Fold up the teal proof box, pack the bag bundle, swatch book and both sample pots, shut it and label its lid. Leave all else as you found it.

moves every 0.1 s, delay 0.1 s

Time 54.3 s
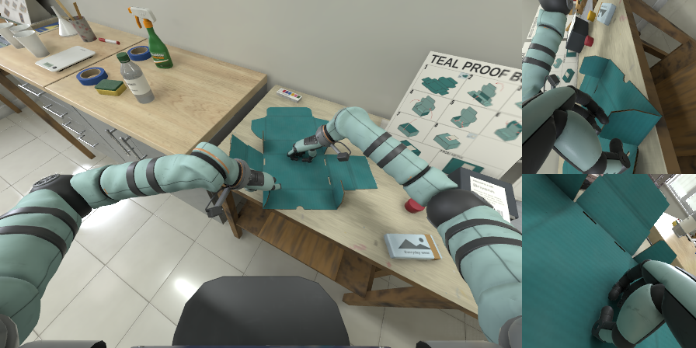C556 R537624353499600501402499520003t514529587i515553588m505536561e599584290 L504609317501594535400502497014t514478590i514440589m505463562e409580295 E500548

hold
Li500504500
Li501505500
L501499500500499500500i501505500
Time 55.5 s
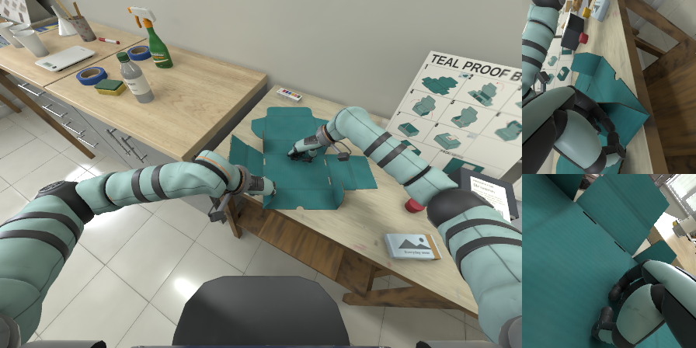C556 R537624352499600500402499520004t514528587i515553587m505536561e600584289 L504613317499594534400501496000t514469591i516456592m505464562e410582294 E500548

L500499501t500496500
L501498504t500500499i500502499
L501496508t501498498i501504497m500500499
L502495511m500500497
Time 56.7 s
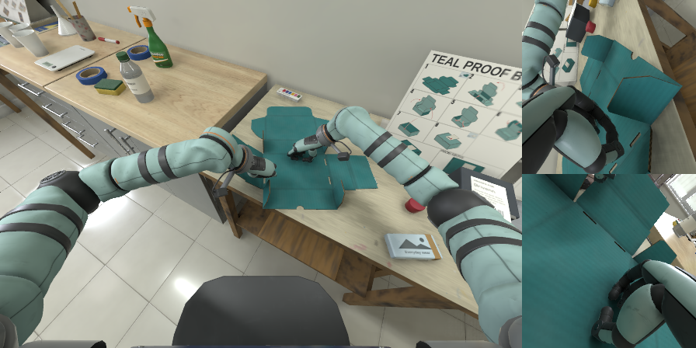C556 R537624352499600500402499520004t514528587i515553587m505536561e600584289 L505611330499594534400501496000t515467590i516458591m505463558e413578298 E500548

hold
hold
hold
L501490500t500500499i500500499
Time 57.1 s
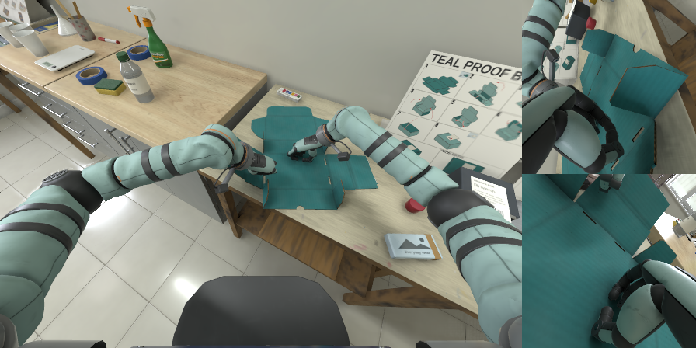C556 R537624352499600500402499520004t514528587i515553587m505536561e600584289 L505611332499594534400501496000t515467590i516458591m505463558e413578298 E500548

L501482500t500505500i499493500m500500502
L501479498t499511500i498485500m500500504
L501481495t500512501i498484501m500500504
L503488490t500510501
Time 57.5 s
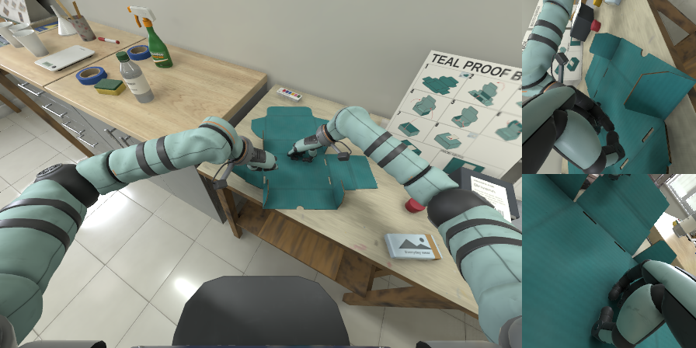C556 R537624352499600500402499520004t514528587i515553587m505536561e600584289 L505604331500594535400501496005t514473590i515449591m505464560e413573300 E500548

L505496483t500505500m500500502
L505500479
L505503479i500500499
L505503479
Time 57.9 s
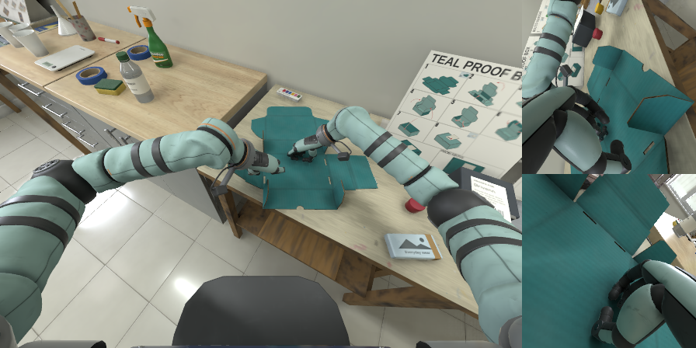C556 R537624352499600500402499520004t514528587i515553587m505536561e600584289 L507602323499594535400501496015t514480590i514441592m505464563e413574300 E500548

L505505481
L503511488
L500516496
L499519500
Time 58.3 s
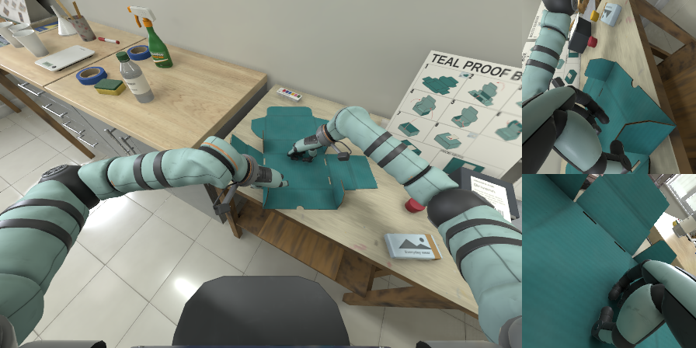C556 R537624352499600500402499520004t514528587i515553587m505536561e600584289 L508606317499594535400501496015t514480590i514441591m505464563e413578298 E500548

L499519500e499515490
L500511500
L500504500
Lt500495500i500504500
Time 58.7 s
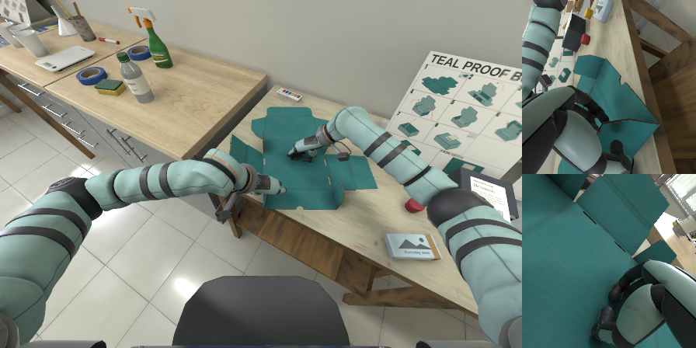C556 R537624352499600500402499520004t514528587i515553587m505536561e600584290 L508612317500594535400501496015t514480590i514441591m505464560e413582296 E500548

hold
Li500504500
Li501504500
Li500504500
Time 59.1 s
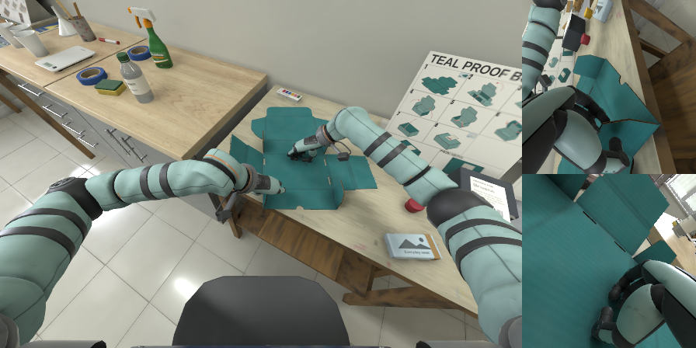C556 R537624352499600500402499520004t514528587i515553587m505536561e599584290 L508612317500594534400501496009t514476590i514445591m505464560e413582296 E500548

Lt500499500i500504500
Lt500498500i500504500
Lt501497500i501504500
Lt501497500i501504500
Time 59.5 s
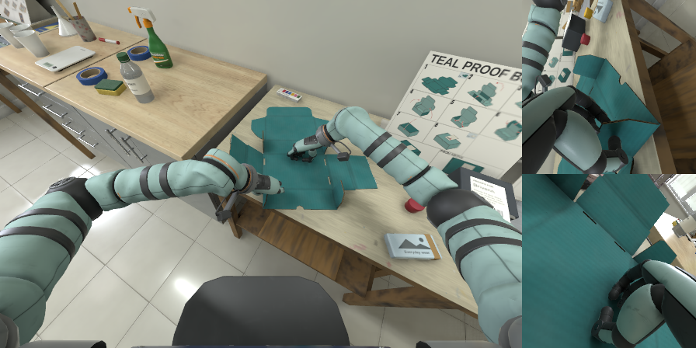C556 R537624352499600500402499520004t514528587i515553587m505536561e599584290 L508612317500594534400501496005t514474590i515450591m505464560e413582296 E500548

Lt500497500i500504500
Lt500497500i500504500
Lt500497500i500504500
Lt500496500i501504500
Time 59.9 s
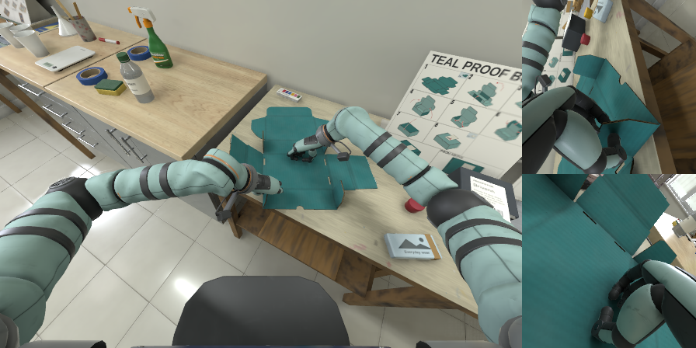C556 R537624352499600500402499520004t514528587i515553587m505536561e599584290 L508612317500594534400501496000t515471590i516454592m505464560e413582296 E500548

Lt500496500
L499502502t500496500i500499500
L498501506t500499499i500502499m500500502
L497499510t501497497i501505497m499500500
L497497513t501495496i501508495m500500498
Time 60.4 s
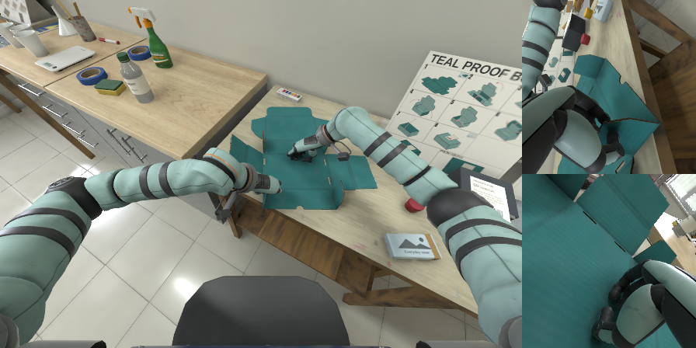C556 R537624353499600500402499520004t514528587i515553587m505536561e599584290 L507612318500594534400501496000t515468591i516455592m506464560e413581296 E500548

L498496515i501507496m500500498
L498496517m500500497
L497497519
L497499519t499494498m500500497
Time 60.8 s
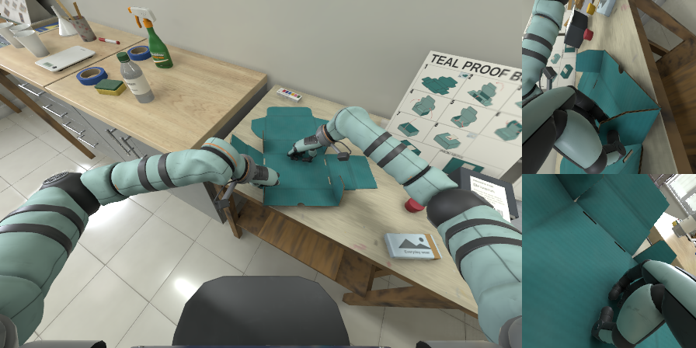C556 R537624353499600500402499520004t514528587i515553587m505536561e599584290 L506610323500594534400501496000t516469590i516457591m505464557e413579297 E500548

L498501518
L499503518
L499503515t499493497m500499498
hold
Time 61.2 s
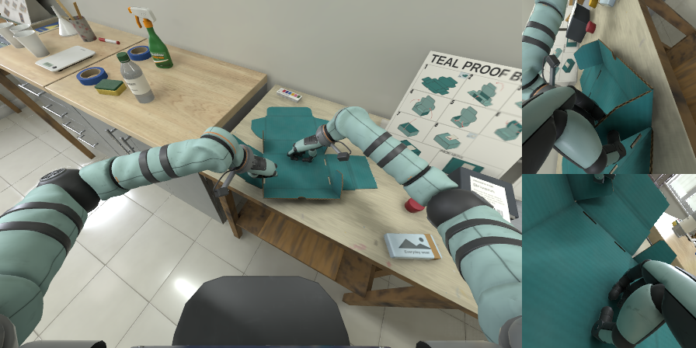C556 R537624353499600500402499520004t514528587i515553587m505536561e600584290 L505611330500594534400501496000t516469590i516457591m505463554e413577298 E500548

hold
hold
L502502506492500500500t500489494i502509494
L503504510485500500500t501484491i503514491
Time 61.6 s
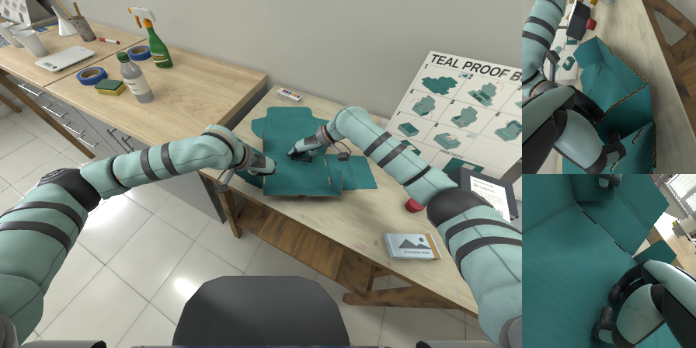C556 R537624353499600500402499520004t514528587i515553587m505536561e600584290 L505611332500595533400501496000t516469590i516457591m505462553e414576299 E500548

L503505511482500500500i503514490
L502506510482500499500
L501507510482500499500t501484490
L501507509482500499500
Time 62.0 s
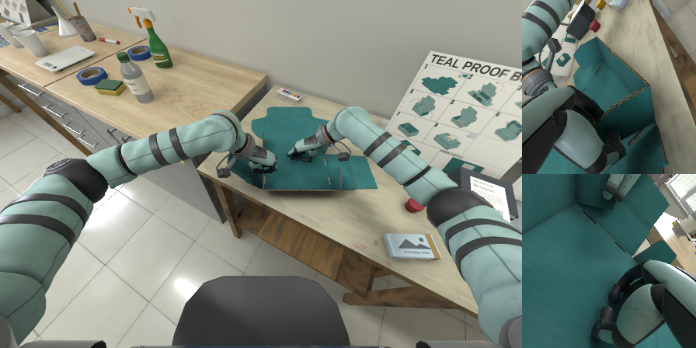C556 R537624352499600500402499520004t514528587i515553587m505536561e600584290 L506613335500600506400501496000t516469590i516457591m505462553e418573303 E500548

L501508508482500499500
L501508508483500500500
L501508505487499500500
L500509503493499499500
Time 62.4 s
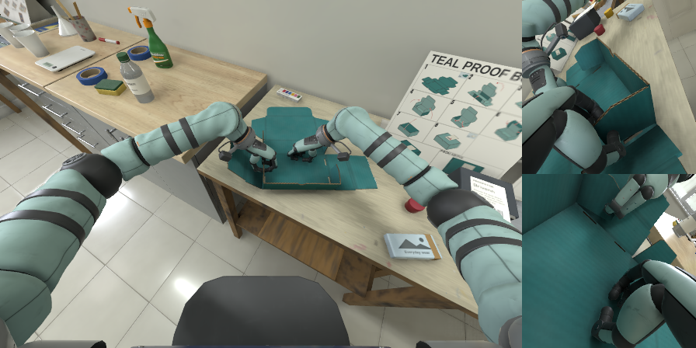C556 R537624352499600500402499520004t514528587i515553587m505536561e600584290 L506616337501598482400500496000t516469590i516457591m505462553e424573304 E500548

L500510502496500499500
L500510501496500500500
L501509499
hold
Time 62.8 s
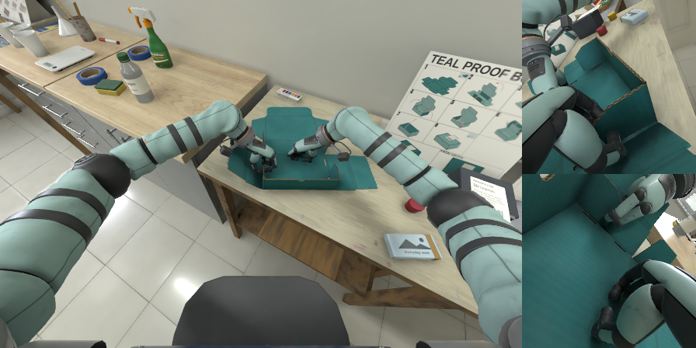C556 R537624352499600500402499520004t514528587i515553587m505536561e600584289 L506618338502596472400501495000t516469589i516457591m505462552e427574305 E500548

L500506498
hold
hold
R503489499
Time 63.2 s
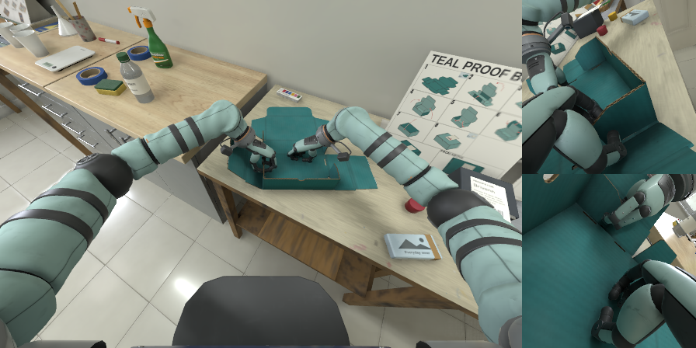C556 R537624352499600500402499520004t514528587i515553587m505536561e600584289 L506619338502596471400501495000t516469589i516457591m505462552e427574305 E500548

R505468499499499499500
R512457504499498500500t500497501m500500501
R521460510499497500500
R529469517498495500500t500499500m500500501
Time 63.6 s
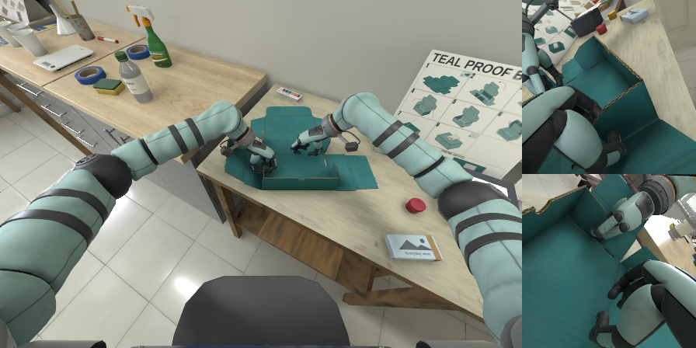C556 R540613352500600499402500518010t514523590i514556591m505536561e602577290 L506619337502596471400500495000t517469590i516457591m505462552e426574303 E500548

R535480524497494500500
R535492532496494500500
R530501534496494500500
R517502520
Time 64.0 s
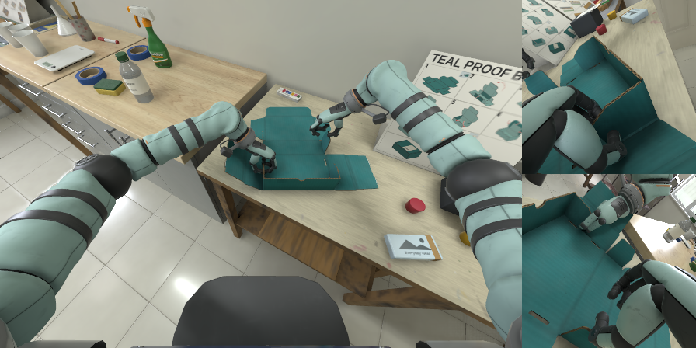C556 R554604363499600495401500510011t514522590i514556591m505536562e599568297 L506619337502596472400501495000t517469590i516457591m505462552e426575304 E500548

R504500505500499499500
hold
hold
hold
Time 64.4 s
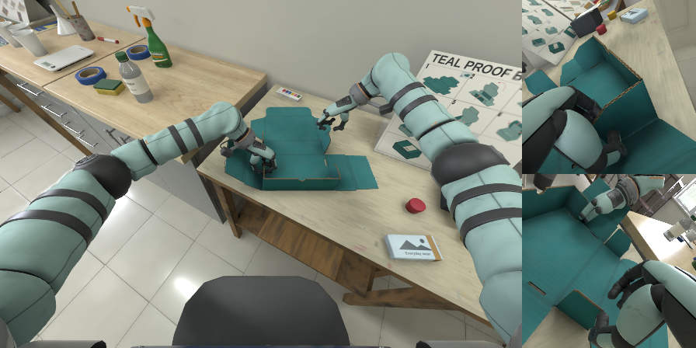C556 R559605368499600493400500507011t514522590i514556591m505536562e594565301 L506619337502596472400501495000t517469590i516457591m505462552e426575303 E500548

hold
R499500499
R498500499
hold
hold
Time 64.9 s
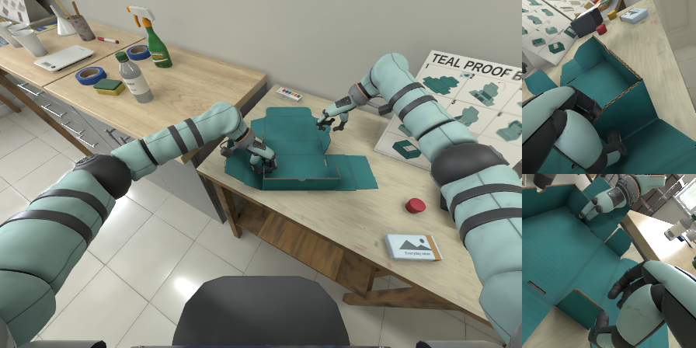C556 R558605368500600493400500507011t514522590i514556591m505536562e594565301 L506619337502596472400501495000t517469590i516457591m505462552e426575304 E500548

hold
R499507498
R499516498500499500500
R499519499
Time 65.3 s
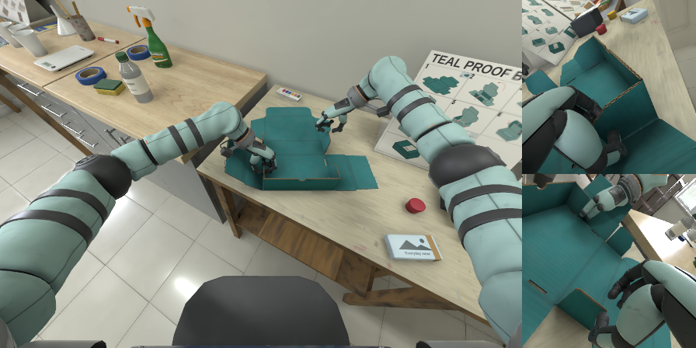C556 R558609368500600493400500506011t514522590i514556591m505536562e593567301 L506619337502596472400501495000t517469590i516457591m505462552e426575304 E500548

R499518499
R499510499
R500502498
R500499498
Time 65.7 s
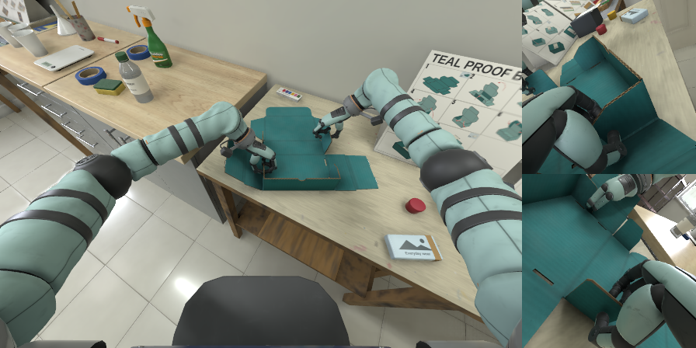C556 R558614368500600493400500506011t514522590i514556591m505536562e591569301 L506619337502596472400501495000t517469590i516457591m505462552e426575303 E500548

Rt500502500i500498500
Rt501505500i501495500
hold
Ri500495500
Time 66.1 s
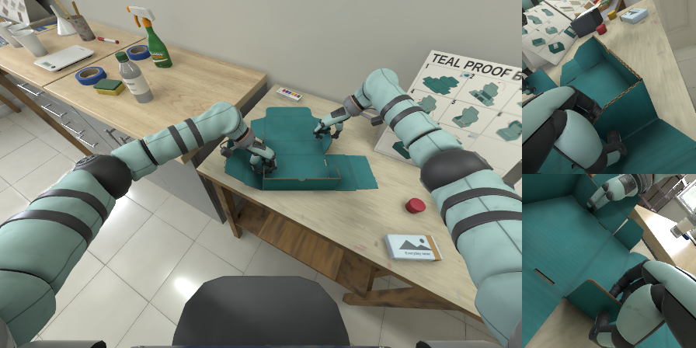C556 R558614368500600493400500506006t515526590i515553591m505536562e591569301 L506619337502596472400501495000t517469590i516457591m505462552e426575304 E500548

Rt500502500i500495500
Ri500495500
Rt500502500i501495500
Rt500497500i501495500
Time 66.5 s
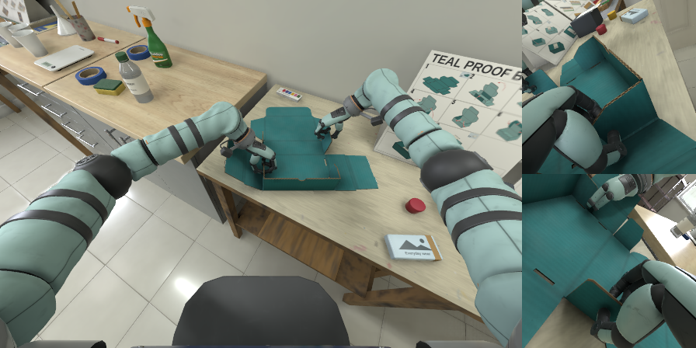C556 R558614368500600493400500506002t515528591i515547592m505536562e591569301 L506619337502596472400501495000t517469590i516457591m505462552e426575303 E500548

Ri501495500
Rt500501499i500499499
Rt501508497i501496497m500500499
Rt502515494i502491493m500500497
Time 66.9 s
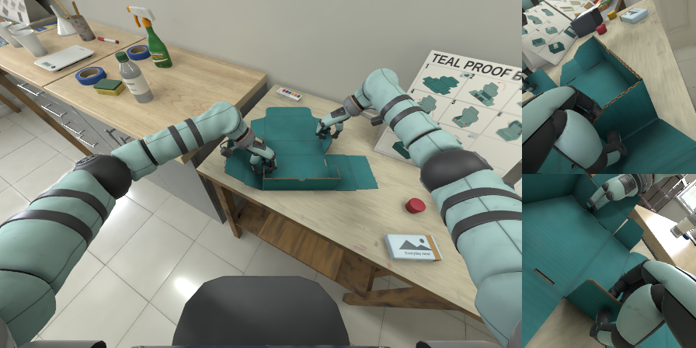C556 R558614368500600493400500506000t515528590i516544591m505536562e591569301 L506619337502596472400501495000t517469590i516457591m505462552e426575303 E500548

Rt500501500i500500501m500500501
Rt500505498i500496499m500500499
Rt501511494i502491494m500500497
Rt502515491i503488491m500500497
R500498498501500500500t502513493i503490492m500500497
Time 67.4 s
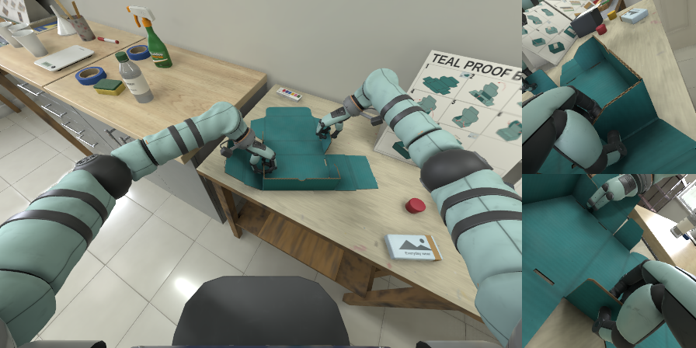C556 R558614368500600493400500506000t515530590i516542590m505537560e591569301 L506619337502596472400501495000t517469590i516457591m505462552e426575303 E500548

R500497495508500500500t501512495i502490494m500500497
R499495492515500499500
R499493490518500499500t501513493i502489493
R499494489518500500500t502516491i503488491m500500497
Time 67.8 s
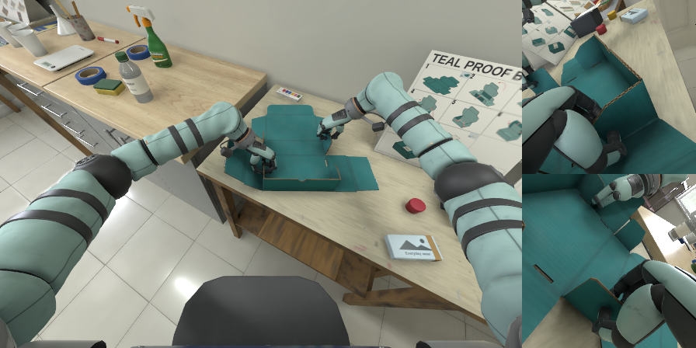C556 R558613367501600508400501506000t515529590i516541591m505538558e598572296 L506619336502596472400501495000t517469590i516457591m505462552e426575303 E500548

R498495489518500500500t502517490i503487490
R497495489518500500500t502516491i503489491
R497496489518500500500t502517490i503488490m500500498
R498497490518500500500m500500498
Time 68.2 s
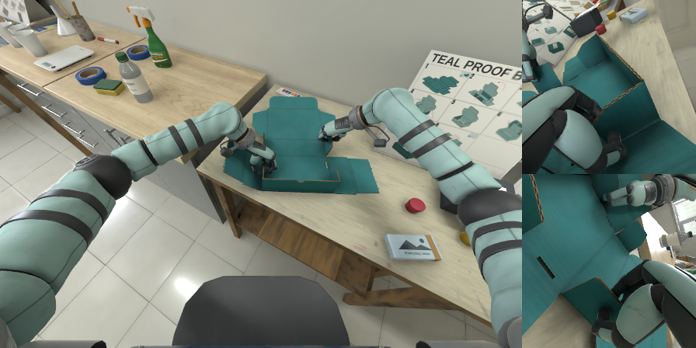C556 R558611363503592538400501506000t515529591i516540591m505539557e610580282 L506620336502596472400500496000t517469590i516457591m505462553e426575303 E500548

R498497490518500500500
R497498489519499500500t502518489
R496499488519499500500
R496500488518500499500
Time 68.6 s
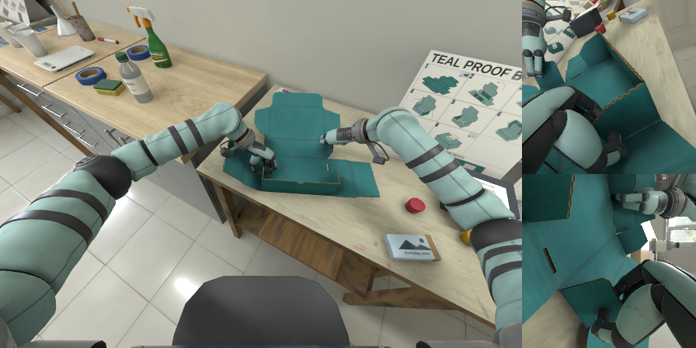C556 R558610360504580560400500506000t515528591i517539590m505540556e613585274 L506620336502596472400500496000t517469590i516457591m505462553e426575304 E500548

R496501489518501499500
R497503490518502500500
R497505490515503500500
R498507490510504500500e490523478
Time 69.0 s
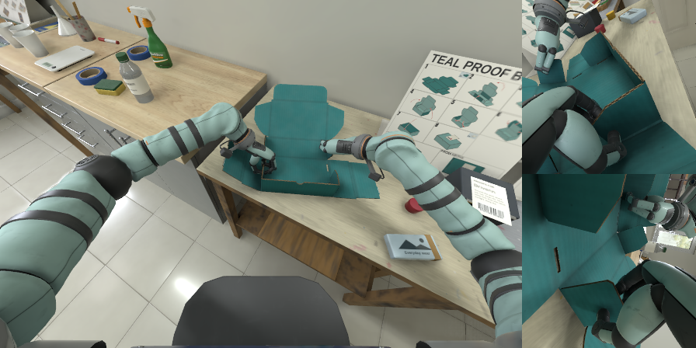C556 R558610357508560580400500509000t513527591i517539590m505540556e614595260 L506620337502596472400501496000t516469590i516457591m505462553e426575304 E500548

R498509491505504500500
R498510492502503500500
R499511492500503500500
R500510493499503500500
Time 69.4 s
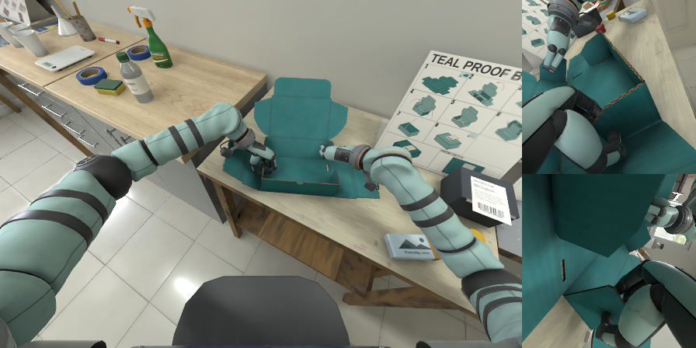C556 R558611354512555583401500515000t510528591i517539590m505540555e611601255 L506620337502596472400501496000t516469590i516457591m505462553e427575304 E500548

R500509495
hold
hold
hold
Re503497501
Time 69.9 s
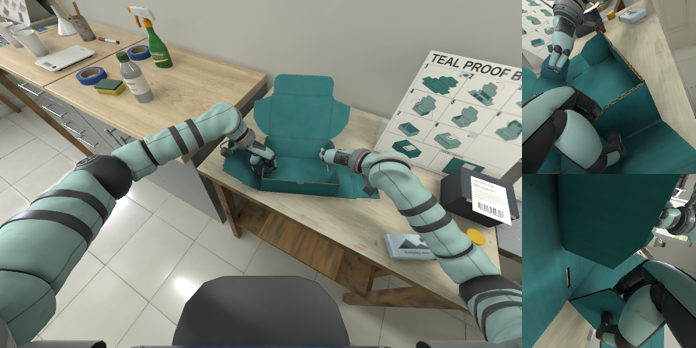C556 R558612353514555582401500516000t510528591i517539590m505540555e611602254 L506620337502596472400501496000t516469590i516457591m505462553e427575304 E500548

R499506500e512487505
Re517479508
Re517478508
hold
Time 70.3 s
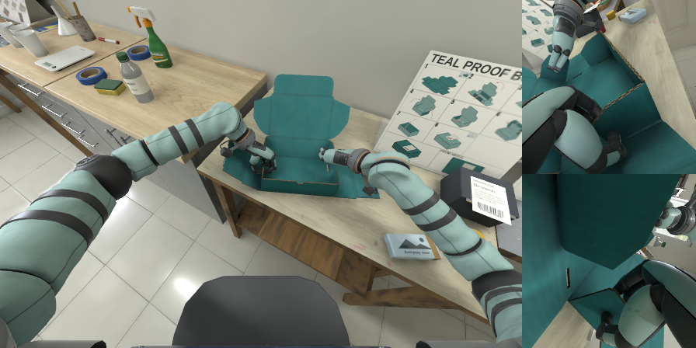C556 R557612353514555582401500516000t510528591i517539590m505540555e617594257 L506620337502596472400501496000t516469590i516457591m505462553e427575304 E500548

Re504495502
hold
hold
L500503501
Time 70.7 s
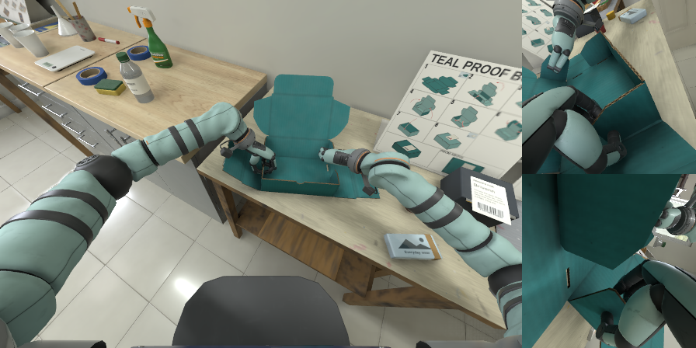C556 R557612353514555582401500516000t510528591i517539590m505540555e619592257 L506620337502596472400501496000t516469590i516457591m505462553e427575304 E500548

R500506499 L500505501
R500506498502501500500 L500506501
R500507496505502499500
R501508495504501499500
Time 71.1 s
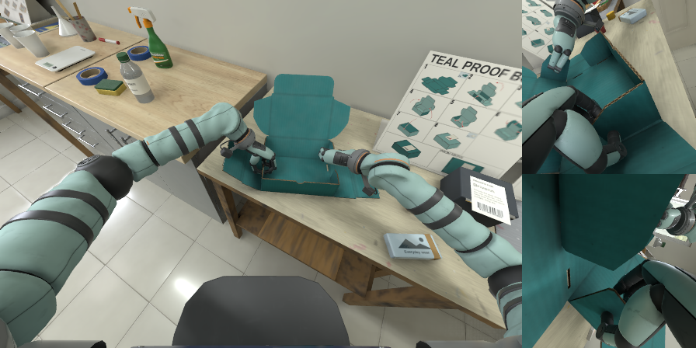C556 R558612353515552584401500517000t510528591i517539590m505540555e617595255 L506620337502596472400501496000t516470590i516458591m505462553e427575305 E500548

R501508495502501500500
R501508495501502500500
R501508496500502500500
R501507498
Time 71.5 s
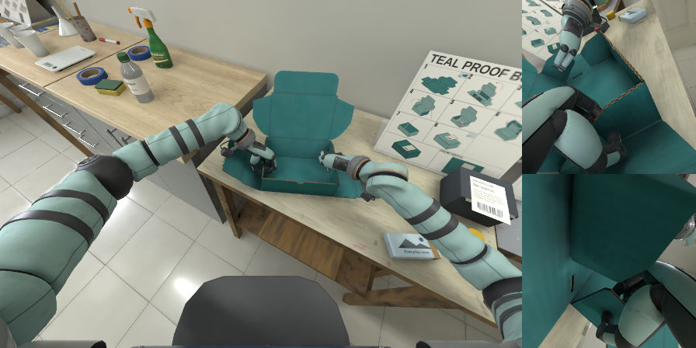C556 R558613350516549586402499519000t510528590i517539590m505540555e616598252 L506620338502596472400501496000t516470590i516458591m505462552e427575305 E500548

hold
hold
R502507498499502499500
R502509496499503499500
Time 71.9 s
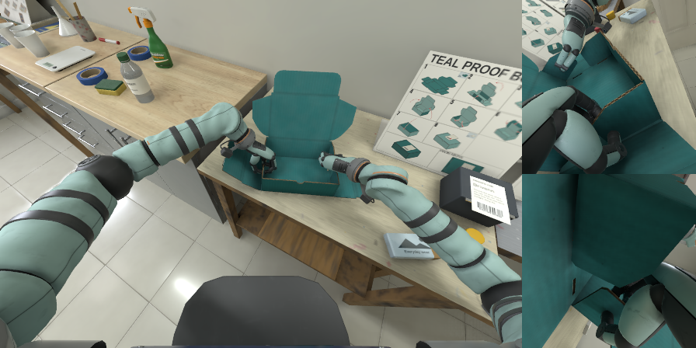C556 R558613350517548586402499520000t510528590i517540590m505540555e616599251 L506620338502596472400501496000t516470590i516458591m505462552e427575305 E500548

R502509496499503500500 L500505500
R502509497499503500500
R502509497498503500500
R502509497498503500500t506517491m500499499
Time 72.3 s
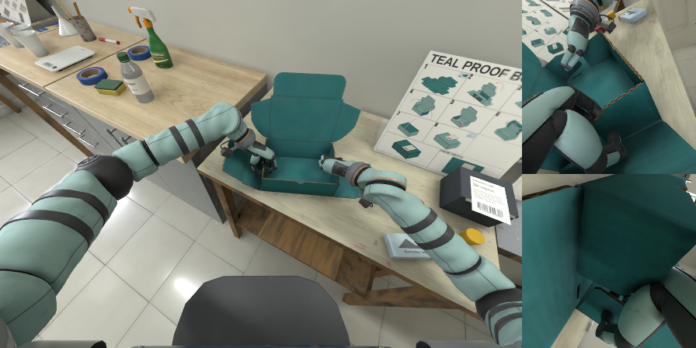C556 R558614347520548585403500524000t511529590i517540590m505539555e614601248 L506620337502596472400501496000t516470590i516458591m505462552e427575305 E500548

R501509497
hold
R500507499
hold
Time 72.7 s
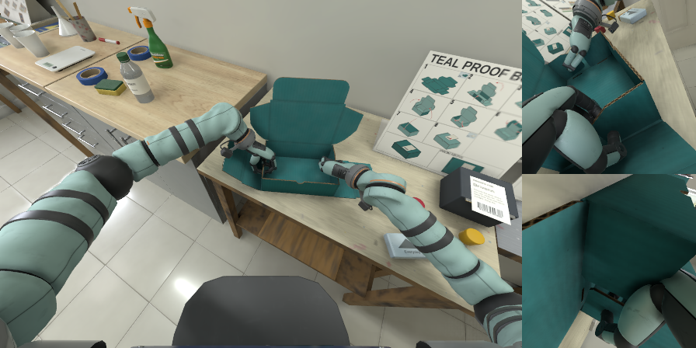C556 R558615346521550584403499525000t511529590i516541590m505539554e614602247 L506620337502596472400501496000t516470590i516458591m505462553e427575305 E500548

hold
R500509498
R500510496
hold
hold
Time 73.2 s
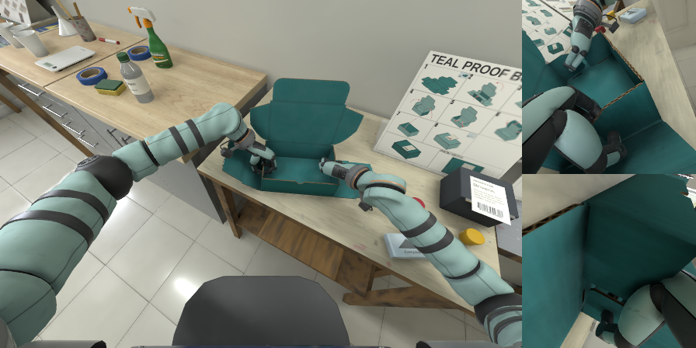C556 R558616346521550584403499525000t511529590i516541590m505539554e614602247 L506620337502596472400501496000t516470590i516458591m505462553e427575305 E500548

hold
hold
L500501501t500487494i502511493
L500496500t500495498i501504498
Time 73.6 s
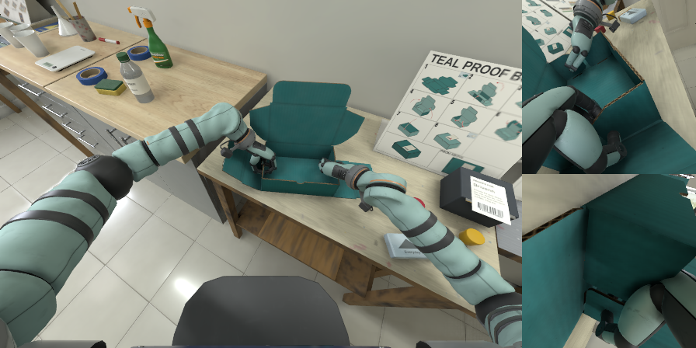C556 R558616346521552583403500525000t511529590i516540590m505539554e614601247 L506620337502596472400501496000t516470590i516458591m505462552e427575305 E500548

L500492500t500501500i500499500
L501487500t500502500
L501479500t500503500i500497500
L500472500t500503500i500497500
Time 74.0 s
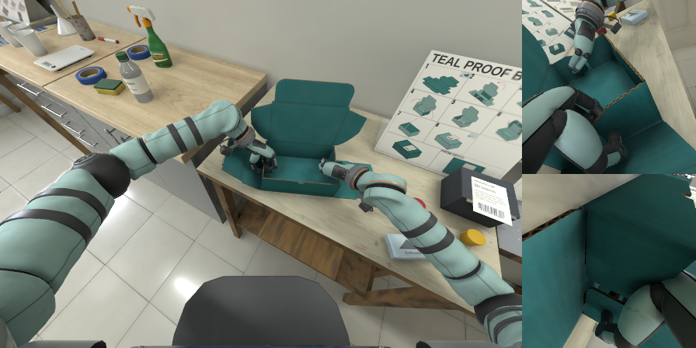C556 R558616345522552583403500525000t511529590i516540590m505539554e614602246 L506616337502596472400500495000t516471590i517457591m505462553e426572305 E500548

R501508499 L498470499t500505500i499493500m500500501
L496470499502501498500t499508501i498488500m500501505
L489472501506502494500t498506501m500502506
L481475502510502491500t498502500m500501506
